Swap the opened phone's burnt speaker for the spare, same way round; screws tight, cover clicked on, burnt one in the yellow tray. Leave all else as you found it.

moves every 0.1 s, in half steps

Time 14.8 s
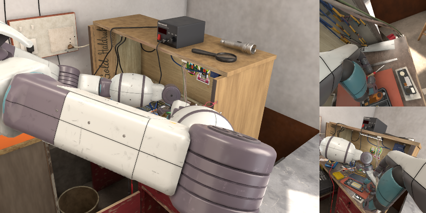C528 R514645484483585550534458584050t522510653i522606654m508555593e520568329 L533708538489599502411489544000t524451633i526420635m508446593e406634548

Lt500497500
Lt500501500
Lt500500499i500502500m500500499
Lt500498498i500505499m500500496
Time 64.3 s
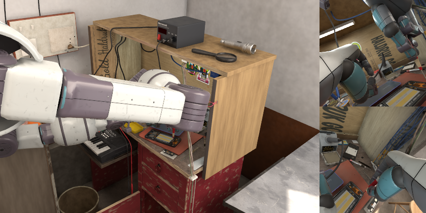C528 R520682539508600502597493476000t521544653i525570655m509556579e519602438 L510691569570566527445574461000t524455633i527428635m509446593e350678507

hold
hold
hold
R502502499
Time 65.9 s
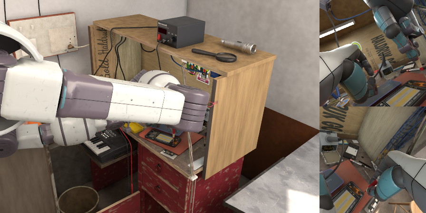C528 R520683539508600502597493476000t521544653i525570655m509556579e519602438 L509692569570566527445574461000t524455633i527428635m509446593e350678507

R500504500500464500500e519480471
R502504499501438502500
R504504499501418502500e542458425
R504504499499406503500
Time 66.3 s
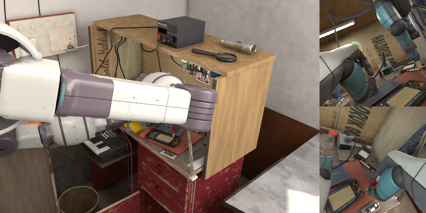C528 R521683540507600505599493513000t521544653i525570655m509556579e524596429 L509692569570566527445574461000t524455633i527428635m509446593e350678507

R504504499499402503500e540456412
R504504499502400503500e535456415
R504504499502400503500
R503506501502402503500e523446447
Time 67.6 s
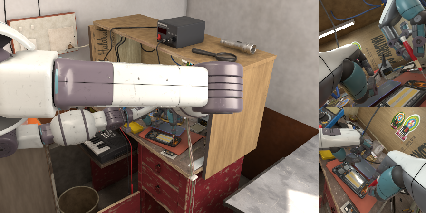C528 R521682541498600508525493597000t521544653i525570655m509556579e533575412 L509692569570566527446574461000t524455633i527428635m509446593e350678507

hold
hold
L500500500
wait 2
R500498500
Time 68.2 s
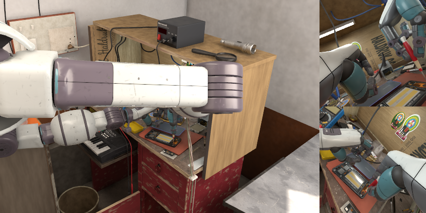C528 R521682541498600508525493597000t521544653i525570655m509556579e533575412 L510691569570566527446574461000t524455633i527428635m509446593e350678507

R500494500500504500500
R499494498500534500500e500532488
R498496497500570500500
R497498495502594499500e485574514
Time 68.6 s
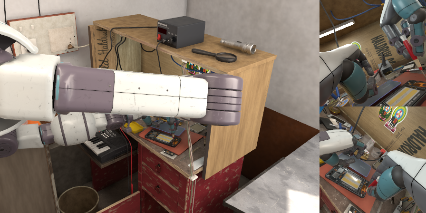C528 R521682540499600507546494588000t521544653i525570655m509556579e533582410 L510692569570566527445574461000t524455633i527428635m509446593e350678508

R498496497501606497500
R496496501499610496500e468552576
R494502499499612496500e461552597
R496500501499612496500
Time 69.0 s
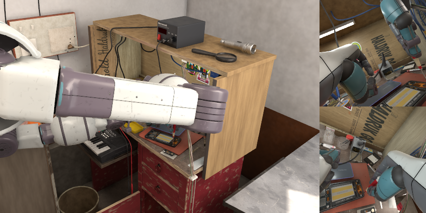C528 R521681539505600507597494523000t521544653i525570655m509556579e528593422 L510691569570566527446574461000t524455633i527428635m509446593e350678507

R494502499498612497500e444554608
R494502499495586496500
R497500502495544496500
hold
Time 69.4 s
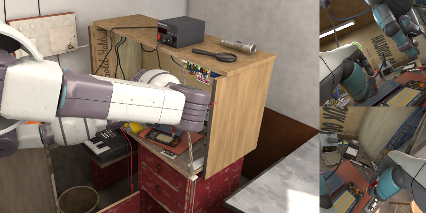C528 R520682539507600503597493475000t521544653i525570655m509556579e519602437 L510691569570566527446574461000t524455633i527428635m509446593e350678507

hold
hold
R500500500
hold
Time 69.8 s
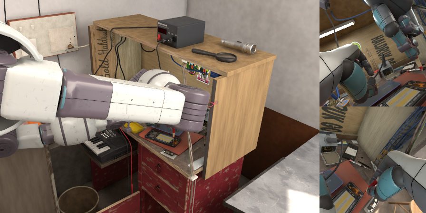C528 R520682539508600502597493475000t521544653i525570655m509556579e519602438 L510691569570566527445574461000t524455633i527428635m509446593e350678507

L498502501
hold
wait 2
R500502500
R498504501
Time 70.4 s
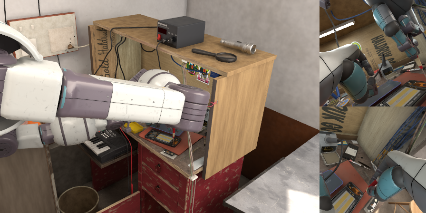C528 R520682539508600502597493475000t521544653i525570655m509556579e519602438 L510691569570566527445574461000t524455633i527428635m509446593e350678507

R498506501
R500504500
R500504500
R500504500
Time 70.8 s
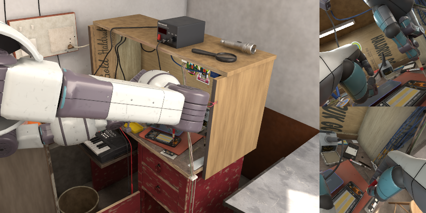C528 R520683539508600502597493475000t521544653i525570655m509556579e519602438 L510692569570566527445574461000t524455633i527428635m509446593e350678507

R500504500
hold
hold
R500504500500476500500
R502504499500448500500e529472457
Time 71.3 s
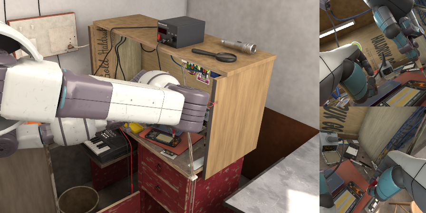C528 R520683539508600503598493480000t521544653i525570655m509556579e519602437 L509692569570566527446574461000t524455633i527428635m509446593e350678507

R503504498500424500500
R503504498499410503500e545456418
R503504498499404503500
R504504499502402503500e539454410
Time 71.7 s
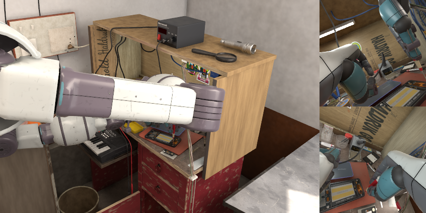C528 R521683540506600505595492530000t521544653i525570655m509556579e527593423 L509691569570566527445574461000t524455633i527428635m509446593e350678507

R504504499502400503500t503513496
R504504499502400503500e527446435
R504506499501404504500
R504506499501414504500e512424492
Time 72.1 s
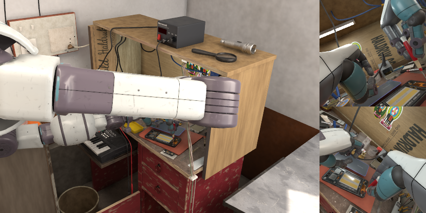C528 R521683540501600507547493588000t522544653i525570655m509556579e533582411 L509691569570566527446574461000t524455633i527428635m509446593e350678507

R506502501502446503500
R506500501502478503500
R502498499
R499494498499506503500
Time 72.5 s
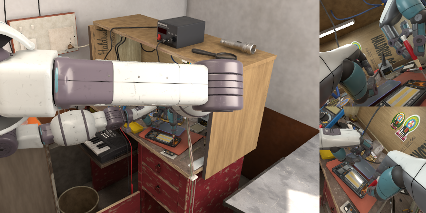C528 R521682541498600508525493597000t522544653i525570655m509556579e533574412 L509692569570566527445574461000t524455633i527428635m509446593e350678507

R496494498501536502500
R496496498500570500500e494570487
R497500495502594499500
R497494499501604497500e478562547
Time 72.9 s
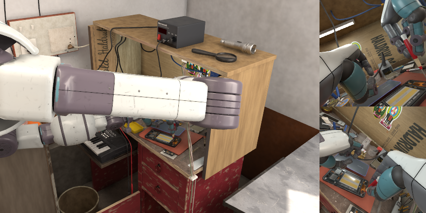C528 R521682540499600508554494584000t522544653i525570655m509556579e532585411 L510692569570566527445574461000t524455633i527428635m509446593e350678507

R496498501499610496500e469554577
R497498502499612496500e460548600
R494504499498612497500
R496502501497612495500e442554609
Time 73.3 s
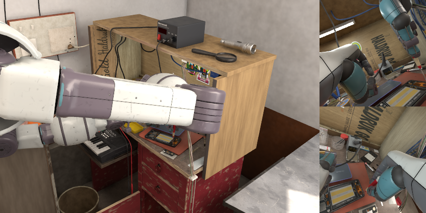C528 R521681539504600507597494523000t522544653i525570655m509556579e525597426 L509692569570566527445574461000t524455633i527428635m509446593e350678507

R494504499495586496500
R496500501495544496500
hold
hold
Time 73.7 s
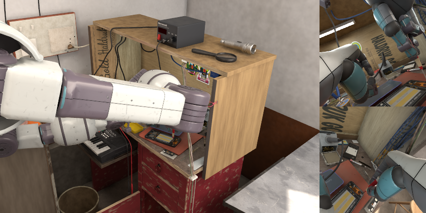C528 R520682539508600503597493475000t522544653i525570655m509556579e519602437 L510692569570566527446574461000t524455633i527428635m509446593e350678507

hold
hold
R499504503
hold
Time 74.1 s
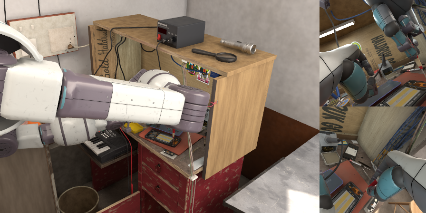C528 R520682539508600502597493475000t522544653i525570655m509556579e519602438 L510691569570566527446574461000t524455633i527428635m509446593e350678507

R500506500
R500504500
R500506500
hold
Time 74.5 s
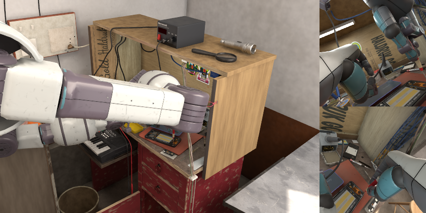C528 R520683539508600502597493475000t522544653i525570655m509556579e518603438 L510691569570566527446574461000t524455633i527428635m509446593e350678507

R500504500
hold
R500504500
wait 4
L502498499
hold
hold
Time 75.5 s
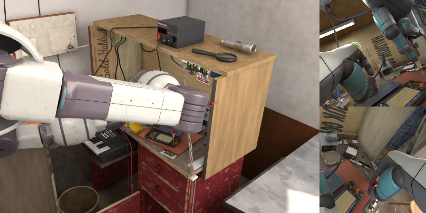C528 R520683539508600502597493475000t522544653i525570655m509556579e518603438 L510691569570566527446574461000t524455633i527428635m509446593e350678507

hold
R500504500500476500500e516484480
R502504499500448500500
R505504497500424500500e541462431
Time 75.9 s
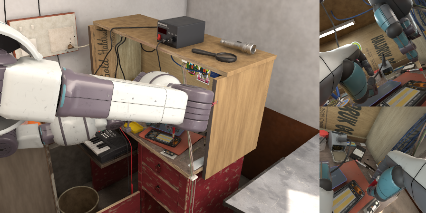C528 R520683540508600504600492498000t522544653i525570655m509556579e521600434 L510691569570566527446574461000t524455633i527428635m509446593e350678507

R503504498499410503500 L502500499
R504504499499404503500e544454410
R504504499502402503500
R504504499502400503500e532452417
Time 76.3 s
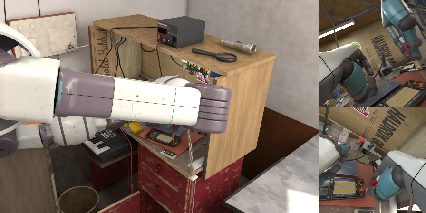C528 R521683540504600507579493560000t522544653i525570655m509556579e529591419 L510691569570566527445574461000t524455633i527428635m509446593e350678507

R504504499502400503500
R504506499501404504500e519434464
R504506499501414504500
R506502501502446503500
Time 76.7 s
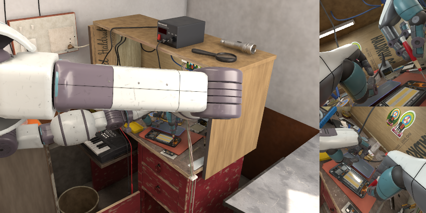C528 R521683541500600507534493594000t522544653i525570655m509556579e533578412 L510691569570566527445574461000t524455633i527428635m509446593e350678507

R503502501502478503500
R502498499t501513496
R501496497501506502500
R498496497501536502500e498536487
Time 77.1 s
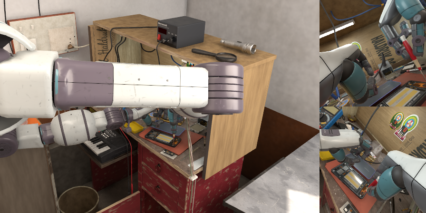C528 R522682541498600508528493596000t522544653i525570655m509556579e533576411 L510691569570566527446574461000t524455633i527428635m509446593e350678507

R495498496500568500500
R496496498500592500500e485572514
R496498498501606497500e478564547
R496498501499612496500
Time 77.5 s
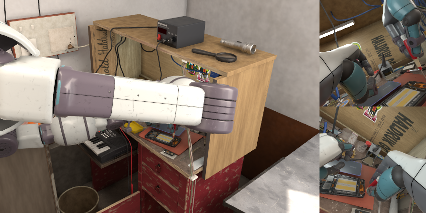C528 R521681540502600508581494558000t522544653i525570655m509556579e531588413 L510691569570566527446574461000t524455633i527428635m509446593e350678507

R493502500499612496500e459556595
R496500501498612497500
R496500501497612495500e442550609
R494504499495584496500
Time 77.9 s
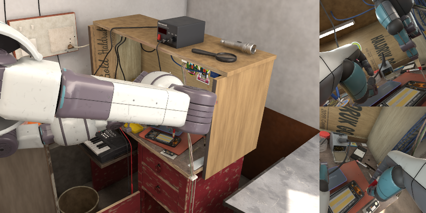C528 R521682539507600505599494485000t522544653i525570655m509556579e522600432 L510691569570566527445574461000t524455633i527428635m509446593e350678507

R496502501495542496500
hold
hold
hold
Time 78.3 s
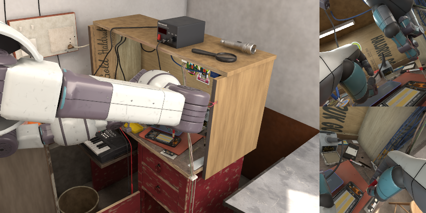C528 R520682539508600502597493476000t522544653i525570655m509556579e519602437 L510691569570566527446574461000t524455633i527428635m509446593e350678507

hold
hold
R499498503 L498502501
hold
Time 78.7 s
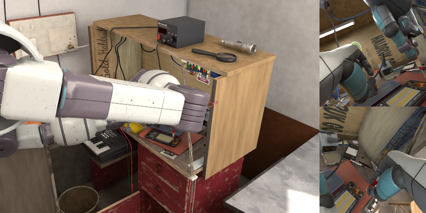C528 R520682539508600502597493476000t522544653i525570655m509556579e519602438 L510691569570566527445574461000t524455633i527428635m509446593e350678507

hold
hold
R499504498
R501504497
R501506497
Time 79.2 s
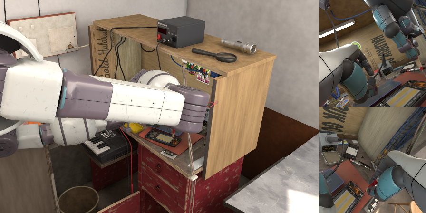C528 R520682539508600502597493476000t522544653i525570655m509556579e519603438 L510692569570566527445574461000t524455633i527428635m509446593e350678507

hold
R500504500
R500504500
hold
R500504500
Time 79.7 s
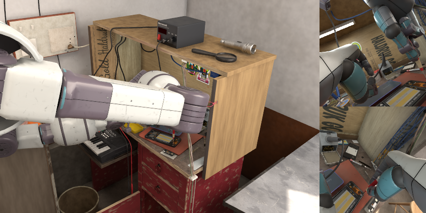C528 R520683539508600502597493476000t522544653i525570655m509556579e519603437 L510691569570566527446574461000t524455633i527428635m509446593e350678507

R500504500
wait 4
L503498501
hold
hold
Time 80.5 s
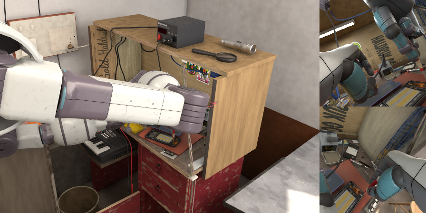C528 R520683539508600502597493476000t522544653i525570655m509556579e519603438 L510691569570566527446574461000t524455633i527428635m509446593e350678507

hold
R500504500500476500500e514484481
R502504499500450500500
R503504498501426502500e542462432
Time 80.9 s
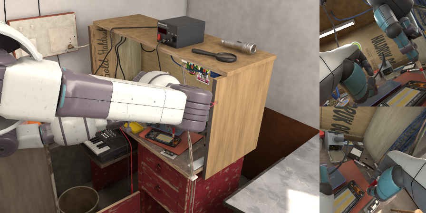C528 R520683539508600503599492486000t522544653i525570655m509556579e521600434 L510691569570566527446574461000t524455633i527428635m509446593e350678507

R503504498499410503500
R503504498501402502500e544456410
R504504499501402502500 L500500500
R504504499502402503500e531454420
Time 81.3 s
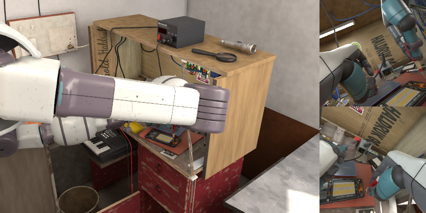C528 R521683540506600506588492546000t522544653i525570655m509556579e529591418 L510691569570566527446574461000t524455633i527428635m509446593e350678508

R504504499501400504500
R504506499501404504500e520436461
R504506499501414504500
R504504499502444503500
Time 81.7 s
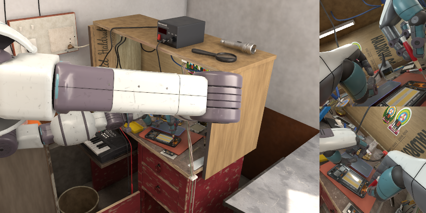C528 R521682540500600507534494594000t522544653i525570655m509556579e533578411 L510691569570566527446574461000t524455633i527428635m509446593e350678507

R504502499
R502498499
R501496497501506502500
R498496497501536502500e497536488
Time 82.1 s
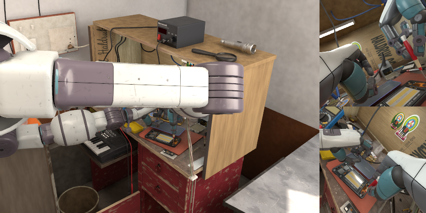C528 R521682541498600508525493597000t522544653i525570655m509556579e534576411 L510691569570566527445574461000t524455633i527428635m509446593e350678507

R495498496500570500500
R496496498500594500500e485572514
R496498498501604497500
R496498501499610496500e469556577
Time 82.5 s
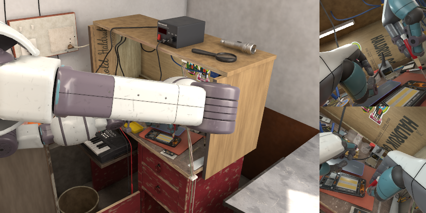C528 R521681539501600508575494566000t522544653i525570655m509556579e531589413 L510691569570566527445574461000t524455633i527428635m509446593e350678507

R494502502499612496500e459552598
R495500503498612497500
R494504499496612498500e442554609
R494504499495586496500
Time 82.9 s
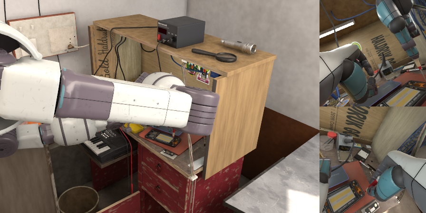C528 R521682539505600506600495494000t522544653i525570655m509556579e522600431 L510691569570566527445574461000t524455633i527428635m509446593e350678507

R496500501497542495500
hold
hold
R500500500497500499500
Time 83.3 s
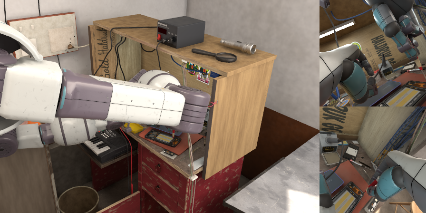C528 R520682539508600503597493476000t522544653i525570655m509556579e519602437 L510691569570566527446574461000t524455633i527428635m509446593e350678507

R500502500
hold
L498502501
hold
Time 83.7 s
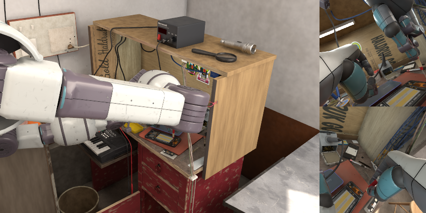C528 R520682539508600502597493476000t522544653i525570655m509556579e519602437 L510691569570566527446574461000t524455633i527428635m509446593e350678507

hold
hold
hold
R499500503
R501500504
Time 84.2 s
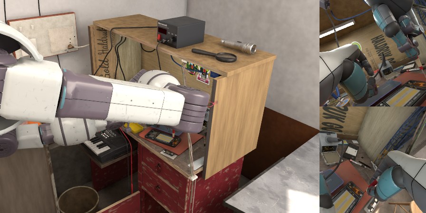C528 R520682539508600502597493476000t522544653i525570655m509556579e519602437 L509692569570566527445574461000t524455633i527428635m509446593e350678507

R501502502
R500504500
R500506500
hold
